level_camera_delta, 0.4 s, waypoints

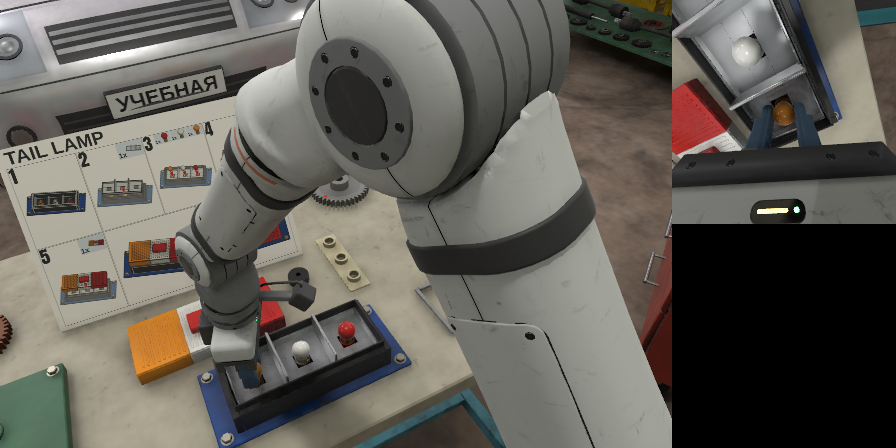R -150 584 404, 0 100 -1, 6 -1 -100, 24. Camera 639, -4 64 77, 100 6 0

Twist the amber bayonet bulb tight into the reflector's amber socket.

R501500500500501500513
